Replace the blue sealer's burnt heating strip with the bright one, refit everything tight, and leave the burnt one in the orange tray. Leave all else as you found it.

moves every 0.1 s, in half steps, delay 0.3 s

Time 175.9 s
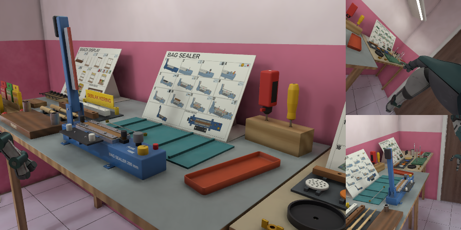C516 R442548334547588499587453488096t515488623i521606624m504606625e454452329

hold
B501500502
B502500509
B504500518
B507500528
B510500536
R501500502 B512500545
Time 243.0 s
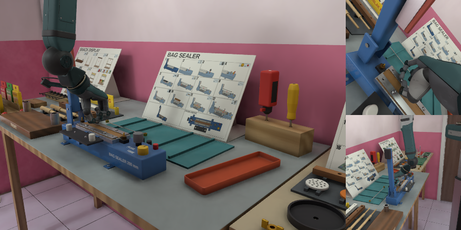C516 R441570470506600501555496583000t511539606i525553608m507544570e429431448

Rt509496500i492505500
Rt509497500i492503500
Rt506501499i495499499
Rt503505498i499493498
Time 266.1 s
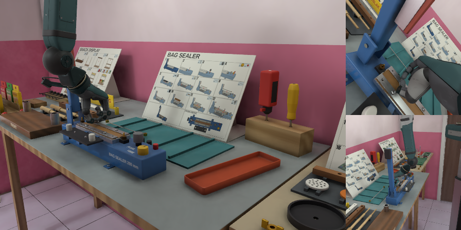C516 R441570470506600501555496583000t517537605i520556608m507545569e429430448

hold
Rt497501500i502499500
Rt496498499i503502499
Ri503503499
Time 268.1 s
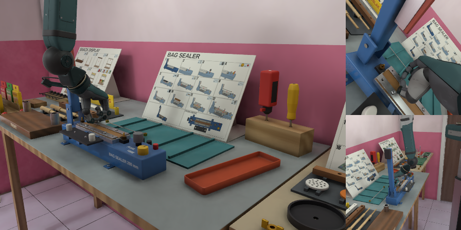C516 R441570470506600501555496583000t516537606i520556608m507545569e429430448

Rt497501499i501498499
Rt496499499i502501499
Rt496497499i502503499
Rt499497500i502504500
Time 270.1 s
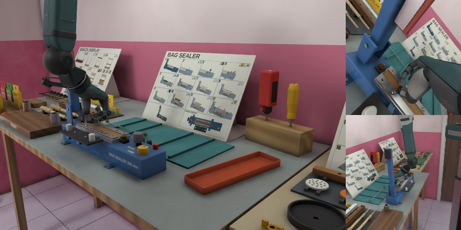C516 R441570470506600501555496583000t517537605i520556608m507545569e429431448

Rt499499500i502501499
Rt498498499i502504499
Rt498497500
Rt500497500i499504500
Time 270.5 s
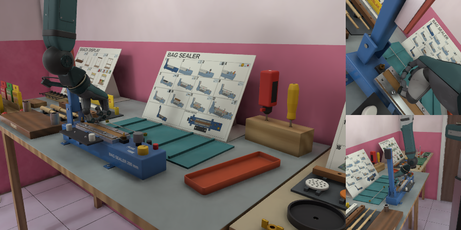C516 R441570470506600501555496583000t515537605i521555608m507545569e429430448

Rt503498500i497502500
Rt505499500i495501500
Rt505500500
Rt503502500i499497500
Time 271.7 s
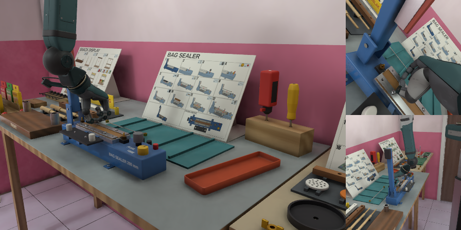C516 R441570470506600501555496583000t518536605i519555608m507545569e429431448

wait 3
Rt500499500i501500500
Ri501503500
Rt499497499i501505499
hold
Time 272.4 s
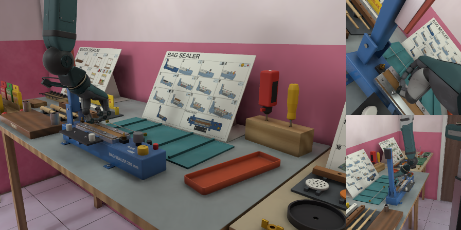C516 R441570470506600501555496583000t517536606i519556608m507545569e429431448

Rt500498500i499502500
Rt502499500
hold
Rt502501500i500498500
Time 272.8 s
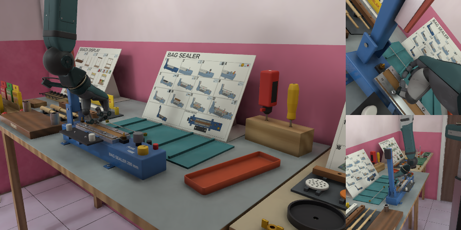C516 R441570470506600501555496583003t517534605i520560607m507545569e429431448

Rt500504499i500494499
Rt500508498i501491497
Rt499509498i502491497
Ri501493497
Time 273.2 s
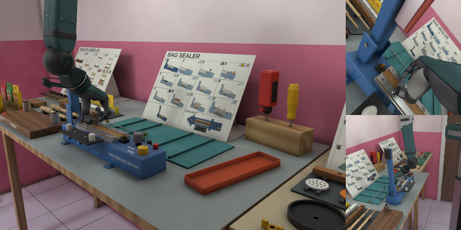C516 R441570470506600501555496583003t519534605i519559607m507545569e429431448

hold
hold
hold
Rt499506497
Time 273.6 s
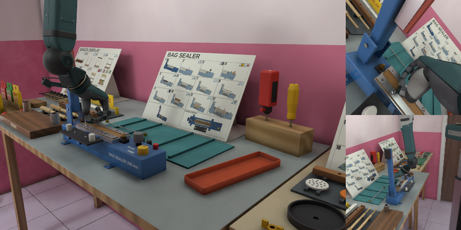C516 R441570470506600501555496583000t518537605i520556608m507545569e429431448

hold
hold
hold
Rt501507497
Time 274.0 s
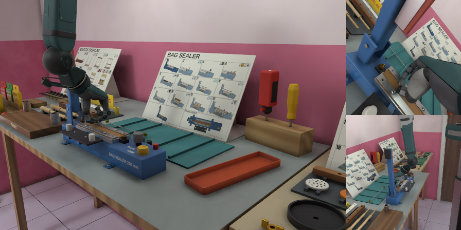C516 R441570470506600501555496583000t518537606i519556608m507545569e429430448

Rt501503498i501496498
Rt500499499i500501499
Rt500497500i501504500
hold
hold
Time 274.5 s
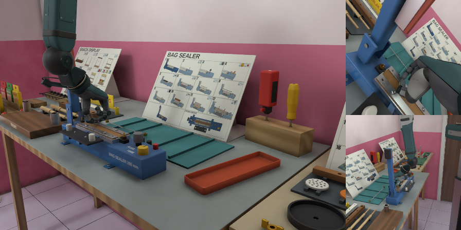C516 R441570470506600501555496583000t518537605i519556608m507545569e429431448

hold
hold
hold
Rt500499501i499501500m500499503
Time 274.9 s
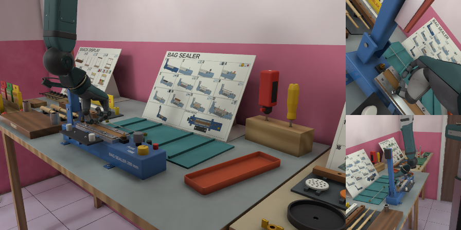C516 R441570470506600501555496583003t518534605i520560608m507545569e429431448

Rt500498501i499502500m499499505
Ri499502500
R496490495
R490476489500498500500i499501500
R479476479499496498500
R467490467497496499500
R467512467497496499500
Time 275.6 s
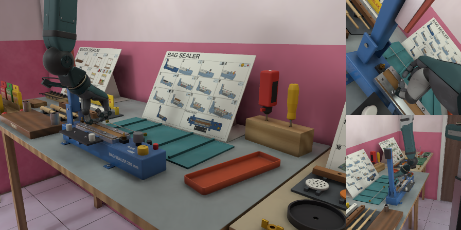C516 R441569470506600501555496583005t518532606i518562608m506543574e429429448

R480524481
R492522493
R497512499
hold
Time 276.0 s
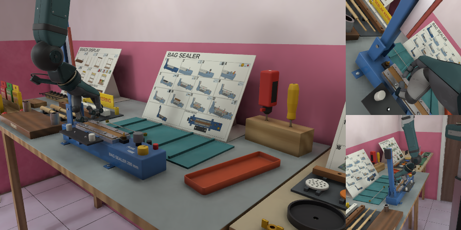C516 R436568464507600500553497585006t518532606i518562608m506543574e428429449

hold
hold
Rt500505500i501495500
hold
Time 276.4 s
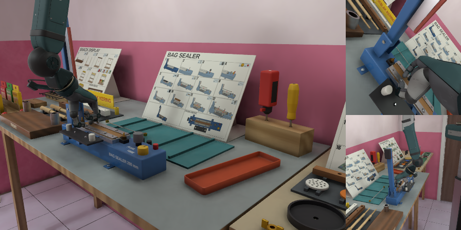C516 R435571463507600500553496585006t518532606i518562608m506543574e428432449

Ri501495500
Ri500495500
Rt500496500i500495500
Rt500496500i500495500
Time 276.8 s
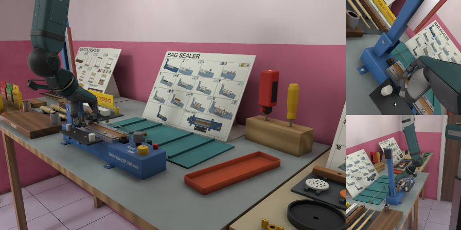C516 R435571463507600500553496585001t518535606i519559608m506543574e428432449

Rt500499499i500499499
Rt500503498i501498497m500500498
Rm500500497
Rt500503499i500497498
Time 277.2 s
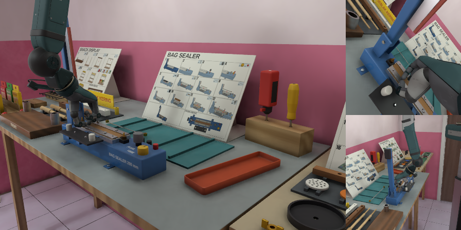C516 R435571464507600500553496585000t518534606i519555609m506543574e428432449

Rt500503499i500496498m500500497
Rt500502500i500497499m500500497
Rt500501500m500500497
Rm500500497
Rt500502499m500500497
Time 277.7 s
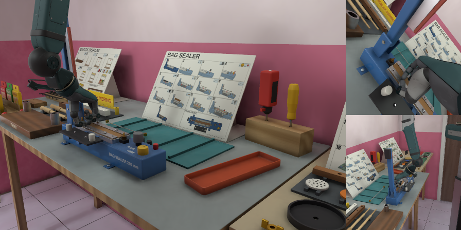C516 R435571464507600500553497585000t518536605i519555607m506544571e428432449

Ri501496498m500500497
Rt501503498m500500497
Rt501504498i501495498
Rm500501498
hold
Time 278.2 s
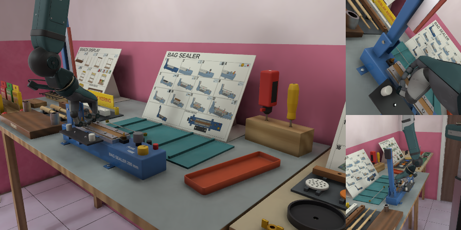C516 R435571464507600500553497585000t518536606i519555607m506544566e428432449

Rm500501498
hold
Ri501495497
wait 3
Ri501497498m500500501
Rt500499500i500504500m500500502
Rt500497500i500505500m500500503
R500500500500500500500t501497500i499504500
Rt502498500m500500503
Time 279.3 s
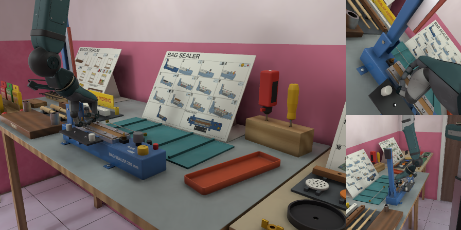C516 R435571463507600500553497585000t518536606i519555607m506545563e428432449

hold
hold
Rt500502499i500497499m500500501
Rt500506498i501492498
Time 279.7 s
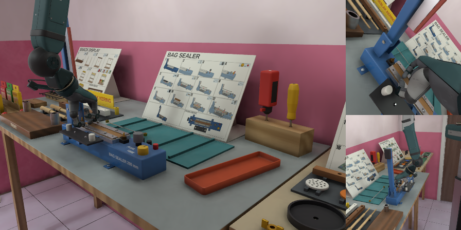C516 R435571463507600500553497585003t520533605i518559607m506545567e428432449

Rt500509497i502490497m500500501
Rt498507498i501491497
Rt498507498m500500501
hold
Rt498508497i502492497m500500501
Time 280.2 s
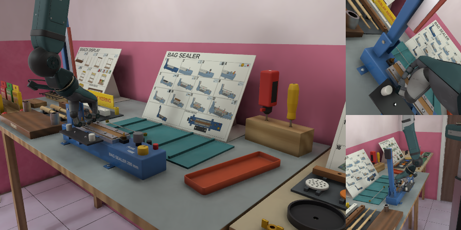C516 R435571463507600500553497585000t520536605i519555607m506545567e428432449

hold
Rt498509496
hold
Rt498509496i501492496
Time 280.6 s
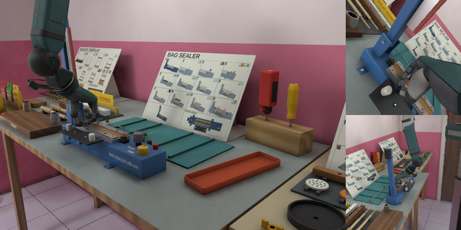C516 R435570464507600500553497585000t518536606i519555608m506544568e428432449

hold
Rt496502499i504498499
Rt495499499i504501499
Rt495499499i504502499
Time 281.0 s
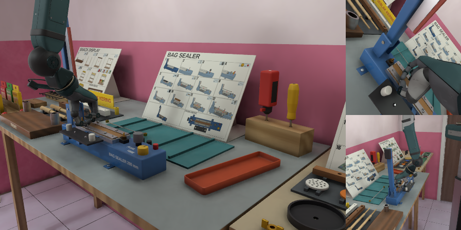C516 R435570464507600500553497585000t515537607i521554608m506545569e428431449

Rt499498499i501504500
Rt504497499i496505500m500500501
Rt509497500i492504500
Rt509497500i492503500
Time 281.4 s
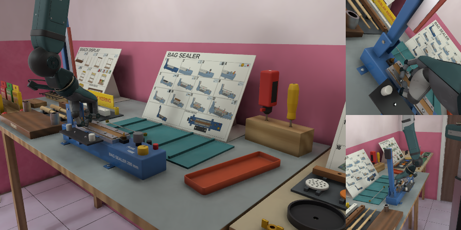C516 R435571463507600500553497585000t510537606i526554607m506545569e428432449

Rt507500500i496499500
Rt503504499i499494499
Rt500508498i501490497
Rt498508498i501490497
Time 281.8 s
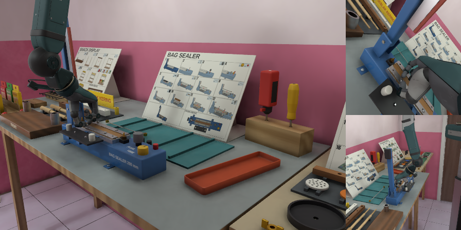C516 R435571463507600500553497585003t518533605i519560607m506545570e428432449

hold
hold
Rt499507496i502493496
Rt498508496i502492496
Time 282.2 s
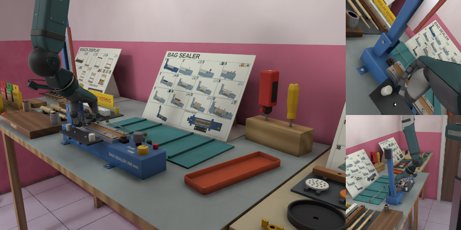C516 R435570463507600500553497585000t519536606i519555608m506544570e428432449

hold
Rt498509496i502492496
hold
Rt499509496
Rt496502500i501498500
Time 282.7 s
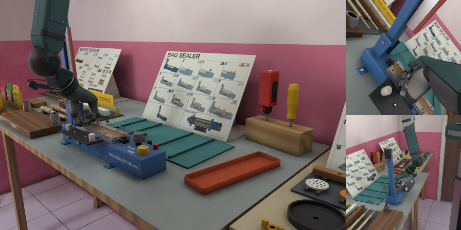C516 R435570464507600500553497585000t516536606i520555608m506545570e428432449

Rt495500500i502500500
Rt495498500i503503500
Rt498498499
Rt503497499i499505500
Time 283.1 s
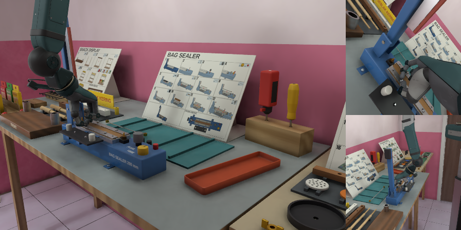C516 R435570463507600500553497585000t513537606i525553608m506545570e428432449

Rt508497500i494504500
Rt509497500i491503500
Rt507499500i493501500
Rt504502499i497496499
